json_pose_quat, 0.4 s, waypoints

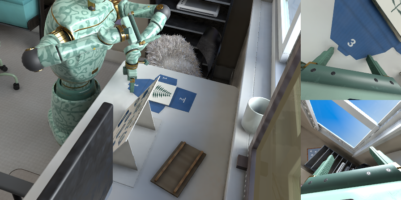R 575 -116 480, 56 81 17, 67 -31 -68, 110. L 419 -6 13, 0 -1 -100, 65 -76 1, 100. Base. Camera 1115 -1160 1065, -33 68 -65, 86 50 9
{"right": {"position": [0.575, -0.116, 0.480], "rotation": [0.582, -0.639, -0.069, -0.498], "gripper": 0.110}, "left": {"position": [0.419, -0.006, 0.013], "rotation": [0.006, 0.938, 0.346, 0.000], "gripper": 0.100}, "base": [0.000, 0.000, 0.000]}

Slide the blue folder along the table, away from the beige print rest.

{"right": {"position": [0.581, -0.126, 0.422], "rotation": [0.511, -0.734, 0.026, -0.447]}, "left": {"position": [0.419, -0.005, 0.010], "rotation": [0.001, 0.939, 0.344, -0.003]}}
